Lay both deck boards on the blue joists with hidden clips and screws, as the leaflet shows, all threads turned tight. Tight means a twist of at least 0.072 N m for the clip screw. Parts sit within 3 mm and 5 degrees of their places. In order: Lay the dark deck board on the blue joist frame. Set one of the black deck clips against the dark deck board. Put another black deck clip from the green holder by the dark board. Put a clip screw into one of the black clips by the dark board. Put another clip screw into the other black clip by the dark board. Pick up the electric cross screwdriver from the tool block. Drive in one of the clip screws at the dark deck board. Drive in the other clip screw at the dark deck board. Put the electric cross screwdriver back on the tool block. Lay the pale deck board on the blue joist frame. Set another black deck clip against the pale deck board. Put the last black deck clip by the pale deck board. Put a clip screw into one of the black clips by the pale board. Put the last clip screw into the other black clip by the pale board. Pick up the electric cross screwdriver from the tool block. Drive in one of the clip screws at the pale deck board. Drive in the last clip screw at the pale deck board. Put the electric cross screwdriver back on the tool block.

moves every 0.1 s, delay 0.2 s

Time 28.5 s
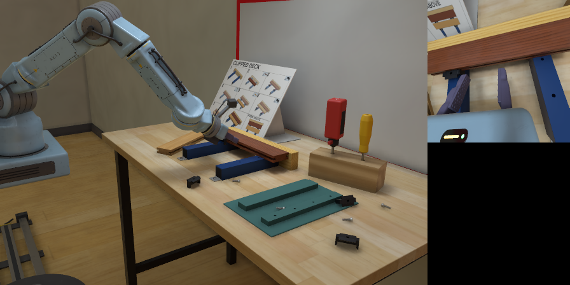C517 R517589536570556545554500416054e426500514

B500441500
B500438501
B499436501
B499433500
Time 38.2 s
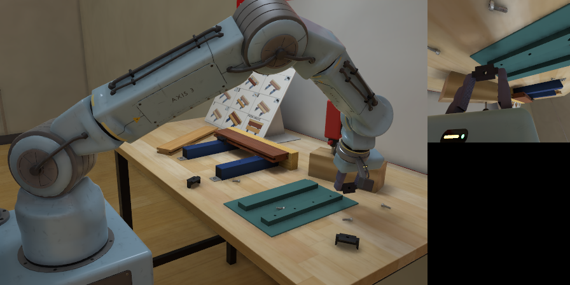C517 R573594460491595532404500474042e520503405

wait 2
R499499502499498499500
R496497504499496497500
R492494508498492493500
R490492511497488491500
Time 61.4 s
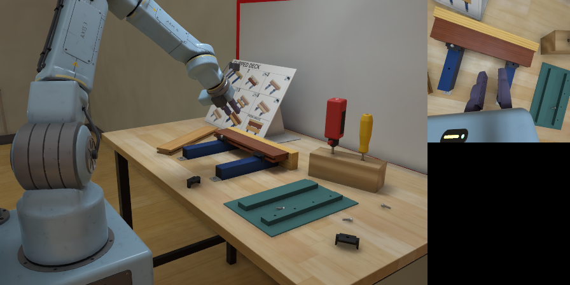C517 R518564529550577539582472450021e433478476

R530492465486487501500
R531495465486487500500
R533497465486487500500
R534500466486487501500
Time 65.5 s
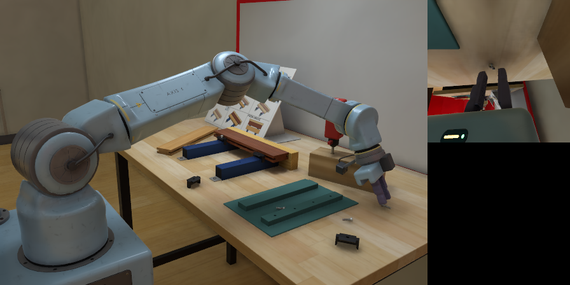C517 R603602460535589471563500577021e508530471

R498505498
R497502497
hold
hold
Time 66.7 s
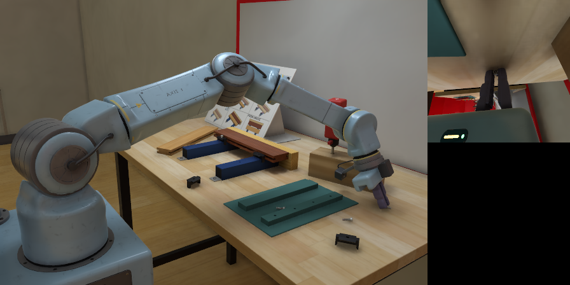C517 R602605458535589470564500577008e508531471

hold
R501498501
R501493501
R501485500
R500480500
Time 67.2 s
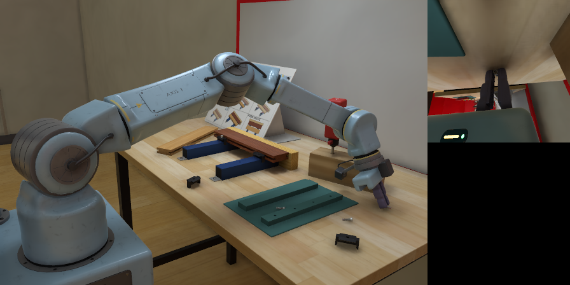C517 R602604458535589471564500577007e508530471

R500483501
R500489501
hold
R500499500
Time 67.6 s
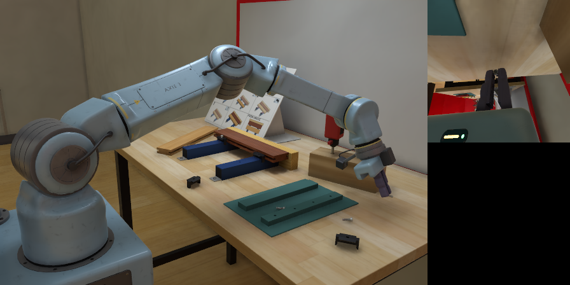C517 R602597459535589471564500577007e507526471

hold
hold
R497499500502502500500
R492497501504504500500
R484494503507507500500
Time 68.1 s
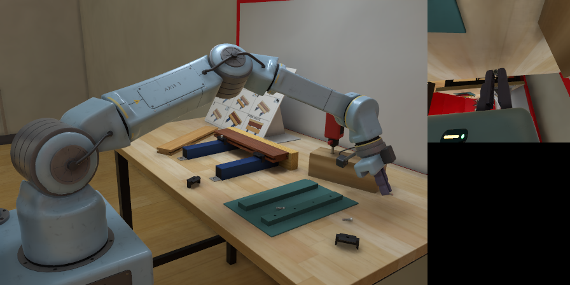C517 R602597459535589471564500577007e507526470

R478492505510509500500
R474491506513511499500
R472490507514513499500
R472490508514513500500
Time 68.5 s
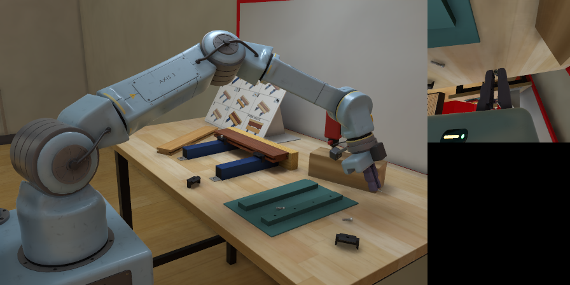C517 R595594460533592479573490568007e502519472

R472491510514513500500
R472492510514513500500
R472492511514513499500
R473492511514513499500e481477498
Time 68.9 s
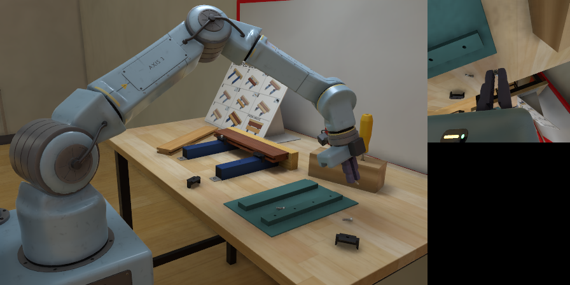C517 R582590464531595492584476549007e495506472

R473492513513512500500e481478497
R473493514514513500500
R473494514514513500500
R474494514514513499500
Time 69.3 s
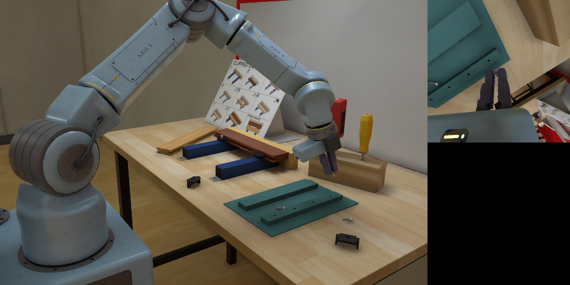C517 R570586470532594506591467525007e486495470

R474494516514513499500
R474495517514512500500
R475496518514512500500
R477496518514513499500
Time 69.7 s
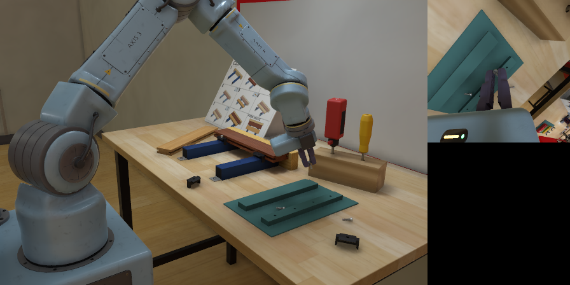C517 R559584476536591519593463499007e479485466

R478497518513512499500e492486488
R479498518512511500500e490491496
R481499517511510500500e484497508
R482499518512511499500e478502518
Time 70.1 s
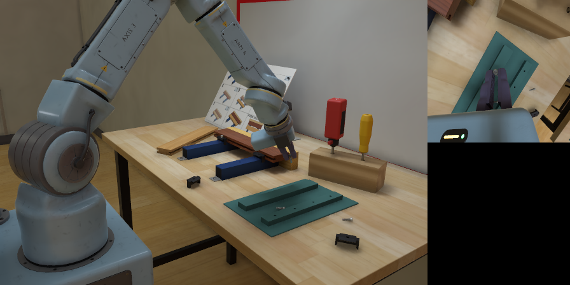C517 R549583484542586530590465474007e475477460

R481499521513512499500e475505522
R481500523514513499500
R482501524514513499500
R483502525514513499500
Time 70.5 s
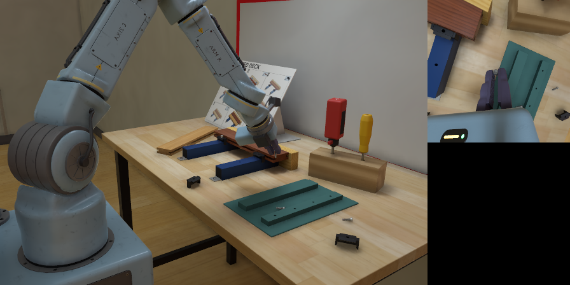C517 R540582493548579537583471453007e466477466

R484503525514513499500
R486504526514513499500
R487505527514513499500
R489506527514513499500
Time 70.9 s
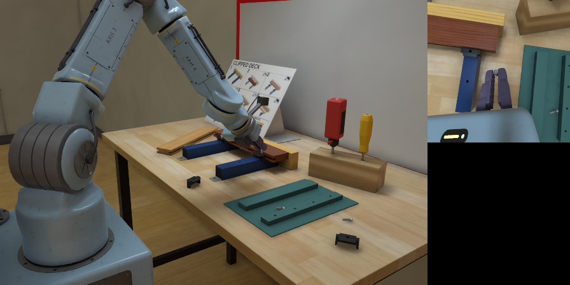C517 R534583502556571542573480435007e455482476

R492507526513512499500
R495507521510509499500
R497505514507506499500
R498502508504504499500
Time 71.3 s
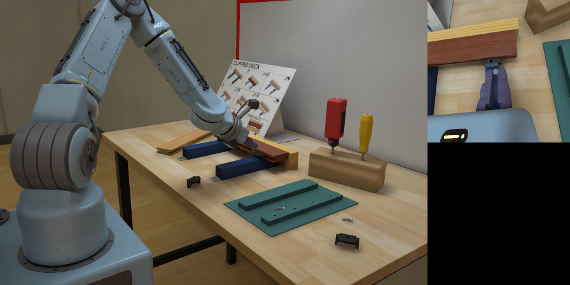C517 R529586515566561544558496418007e445490486

R499501503502502500500
hold
hold
R503501502
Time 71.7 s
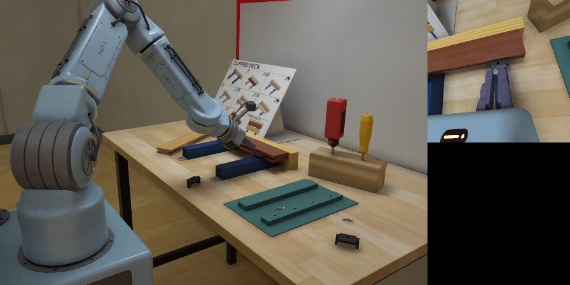C517 R528587518569558543553500415007e441494490

R506502505
R510502508
R511502508
R509503506
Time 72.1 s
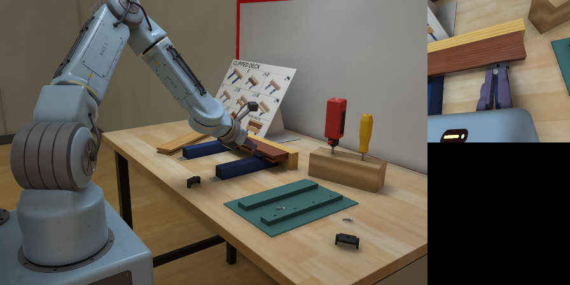C517 R530587520569558544553500415007e443495490

R506503505
R503502503
R501503501
hold
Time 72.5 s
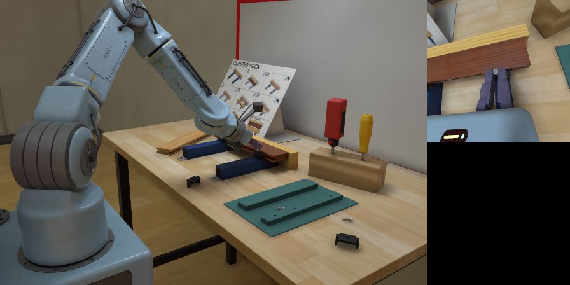C517 R534589522569558544553500415007e445497491

hold
hold
R500501499
R500503499
R500504500
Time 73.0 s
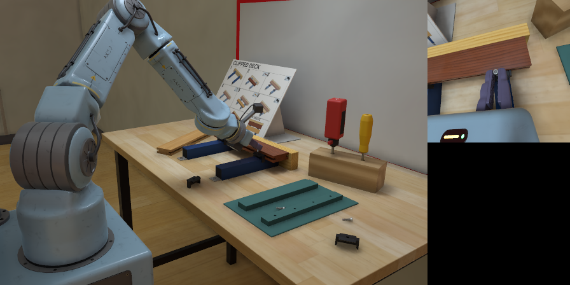C517 R534589522569558544553500415007e446498492

R500504500
R500503500
R500503500
hold
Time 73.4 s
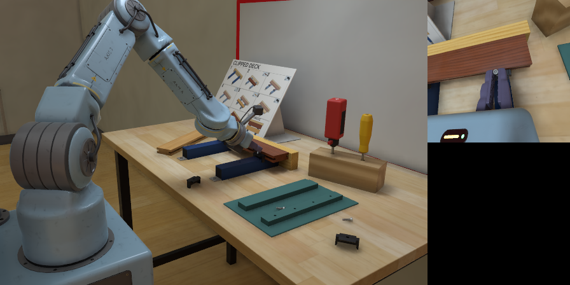C517 R534591522569558544553500415007e446499492

hold
R500500500
R501497500
R501496500
R502497500
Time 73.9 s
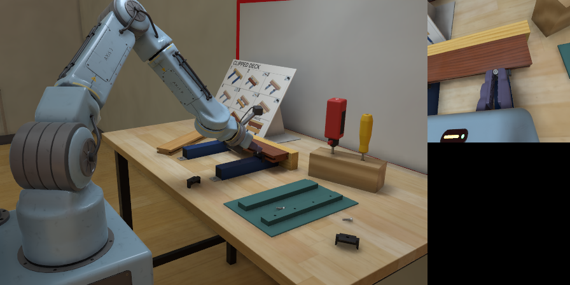C517 R534591522569558544553500415007e446499493

R501501500
R501503500
R500503500
R500503500
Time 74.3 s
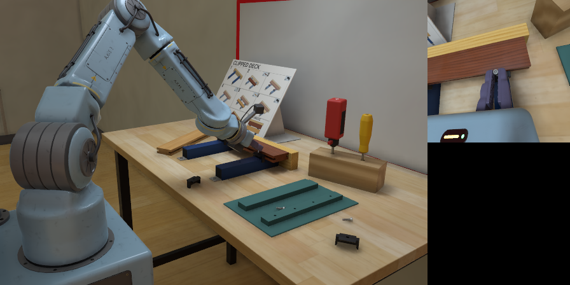C517 R534590522569558544553500415007e446498492

R500504500
R500504500
hold
hold
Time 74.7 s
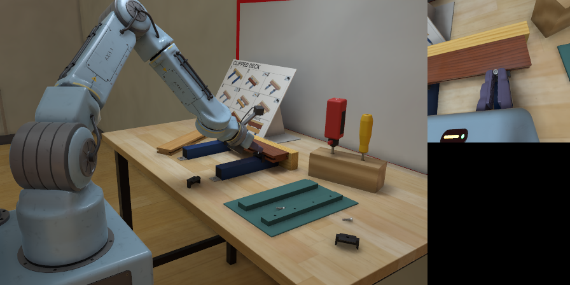C517 R535591522569558544553500415007e446500493

R500502500
R500501500
R500499500
R499497500
R498497500
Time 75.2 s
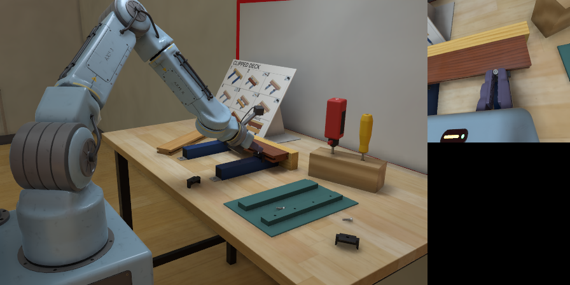C517 R534591522569558544553500415007e446499493

R497498499
R498501500e501498499
R499502500
R501503500
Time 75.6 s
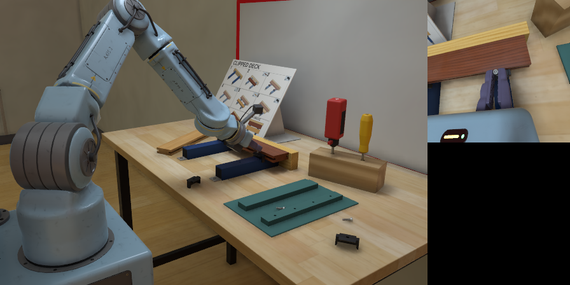C517 R534590522569558544553500415007e445498492

R500504500
R500504500
R499505500
hold
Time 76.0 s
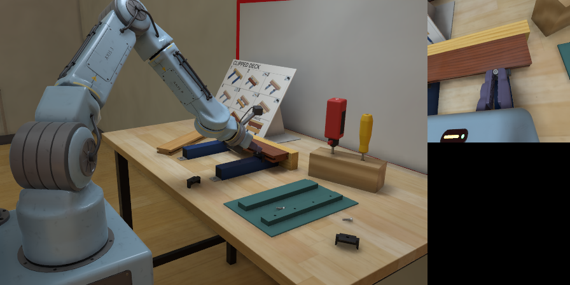C517 R534591522569558544553500415007e446499492

hold
hold
R500503500
R500501500
R500499499
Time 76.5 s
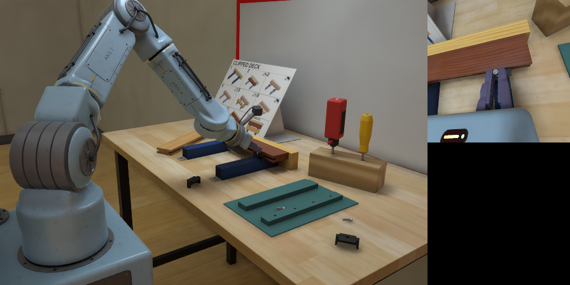C517 R534591522569557544553501415007e446499493

R500497500
R500497501
R501498503
R501501502
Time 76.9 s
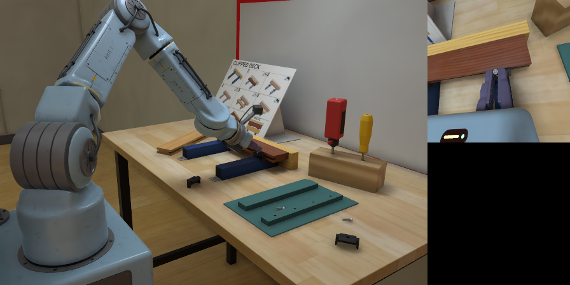C517 R534590522569558544553500415007e446498492

R500503500
R500503500
R500503500
R500504500
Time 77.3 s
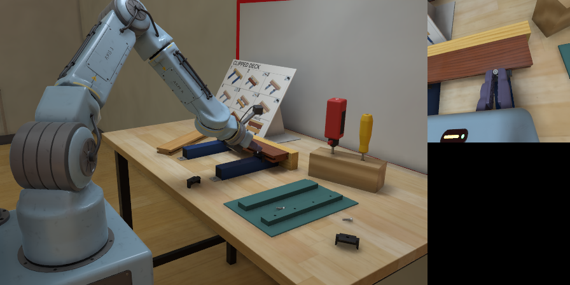C517 R534591523569558543553500415007e446499492

R500505500
hold
hold
R500503500
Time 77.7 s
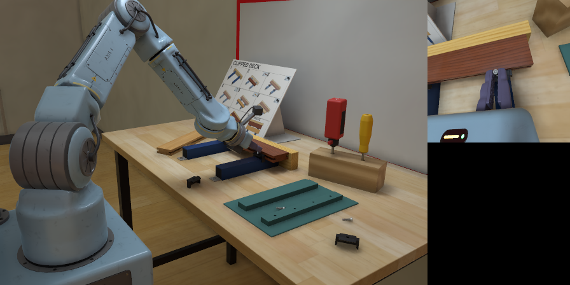C517 R534591523569557544553501415007e446499493

R500501500
R500499500
R500497500
R502497498
R504498497
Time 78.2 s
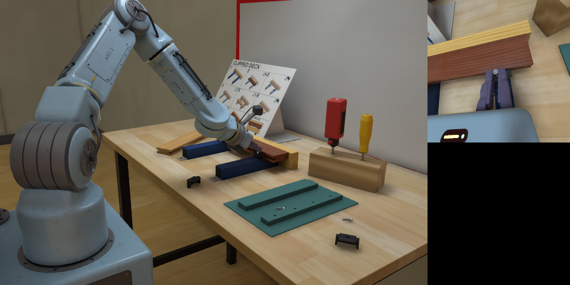C517 R534591523569558544553500415007e446499492

R503501498
R501502499
R499504500
R500504500
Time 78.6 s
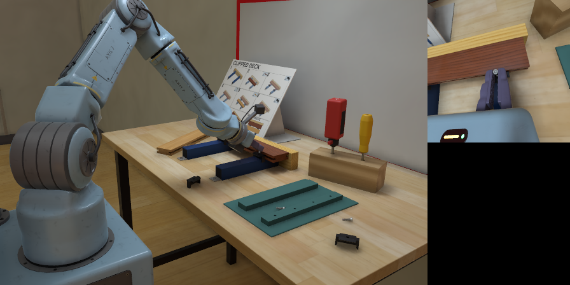C517 R535590522569558543553500415007e447498492

R500504500
R500503500
hold
hold
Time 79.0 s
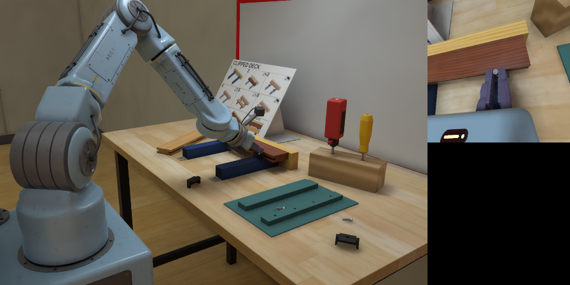C517 R535592522569558544553500415007e447499492

hold
R500501500
R500502500500500500510
R500502500
hold
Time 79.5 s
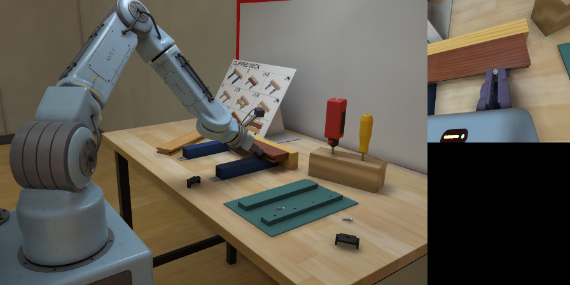C517 R535592522569558544553500415007e447500493

hold
hold
R500498498
R499496496
R495490493
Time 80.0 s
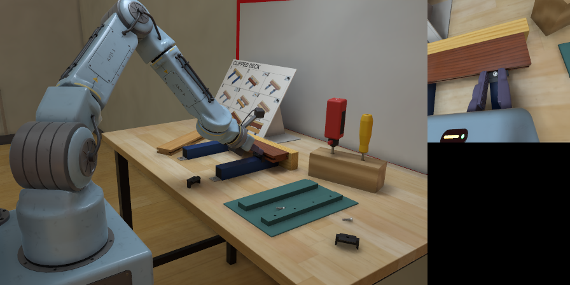C517 R535593522569558544553500415018e447500493

R491485491
R491486491
R493491493
R496496497
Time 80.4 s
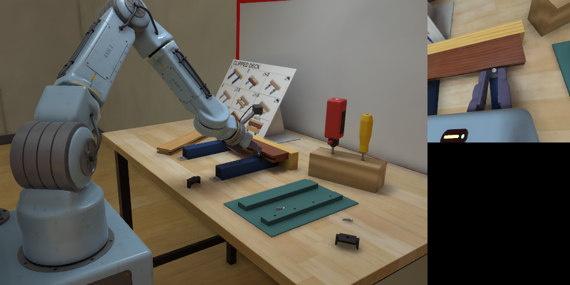C517 R533589519569558544553500415018e445496490

hold
hold
R500501500
R501500499500500500540
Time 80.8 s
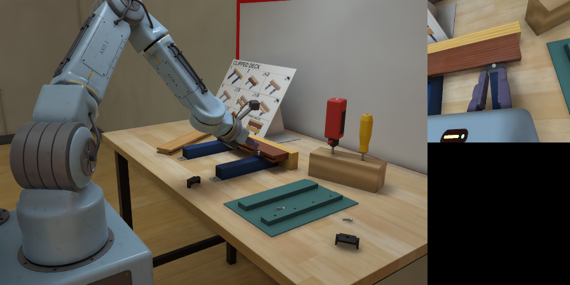C517 R531586517569558544553500415018e444493489

R505497497500499500540
R512492494500498500540
R523486489500496500536
R534481484500494499500
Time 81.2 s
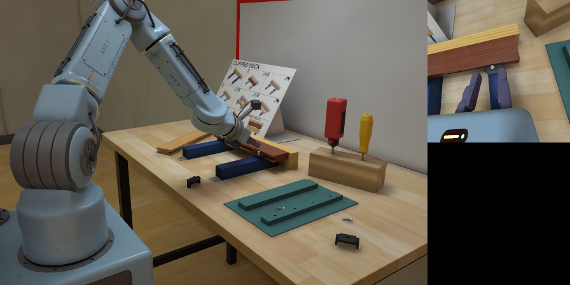C517 R532585516568558544554500416038e445493488

R541477480500494499500
R542475480500493500500e544480463
R544473478501492500500
R545473477501492500500
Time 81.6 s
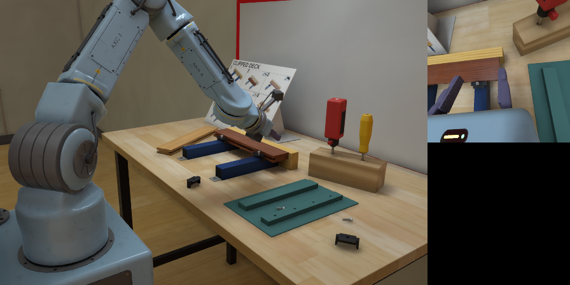C517 R547577509565557550561499421067e458487479

R542474479500493500500
R542475479500493500500
R541476480501493500500
R537478482501494500500
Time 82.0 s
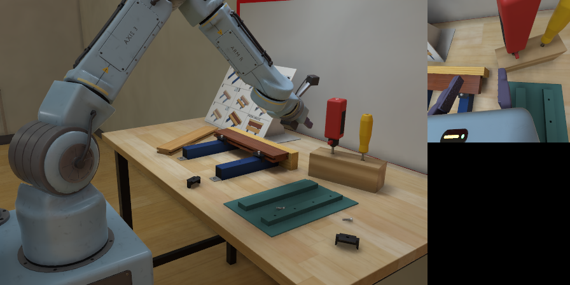C517 R566565500559557557570500428067e476480462

R526484487500495499500
R516491491500497499500
R507496497500498500500
hold
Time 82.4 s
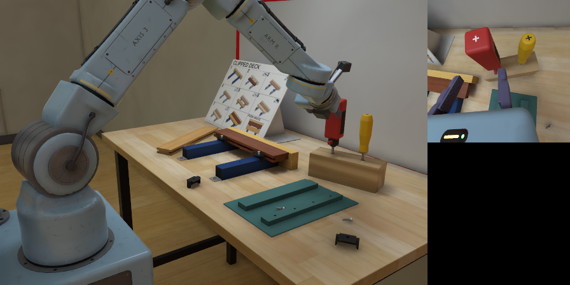C517 R580557493555556562575500434067e486480451

hold
hold
hold
R500500500
R502502502
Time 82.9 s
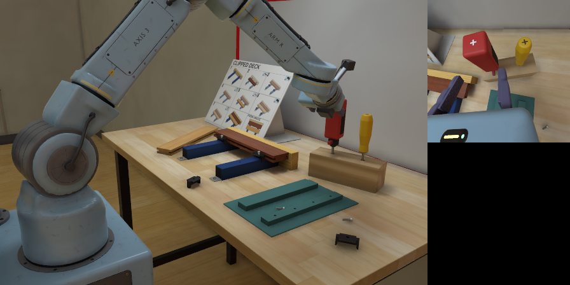C517 R581556492554556563576500435067e488480450

R505504505
R509509510
R513513515
R515515517
R514513516
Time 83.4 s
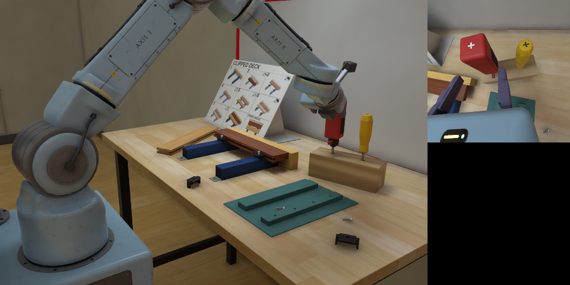C517 R583558495554556563576500435067e490482452

R512510514
R511508512
R507505510
R502503509
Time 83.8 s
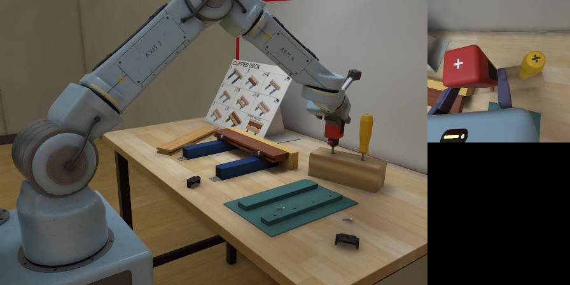C517 R589564501554556563576500435067e495490456

R498501507
R496500505
R496500503
hold
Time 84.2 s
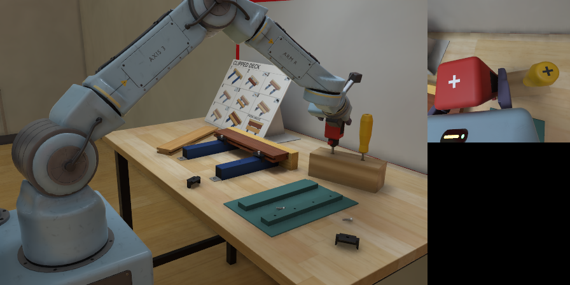C517 R591566505554556563576500435067e496493458

hold
R500500500500500500460
R500500500500500500460
R500500500500500500460
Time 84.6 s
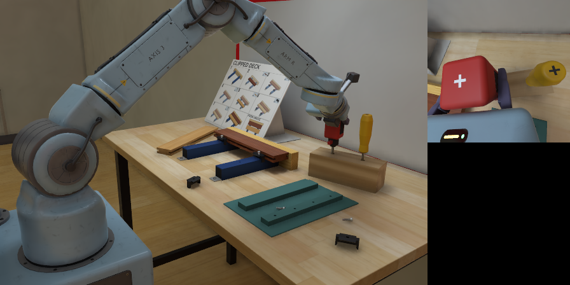C517 R590566506554556563576500435067e495493458

R500500500500500500460
R500500500500500500460
R500500500500500500490
R500500500500500500490
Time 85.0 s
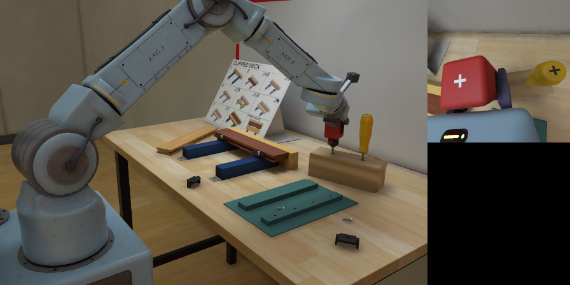C517 R590566506554556563576500435042e495493458

R500500500500500500490
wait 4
R500494500
R500486500
R499475500
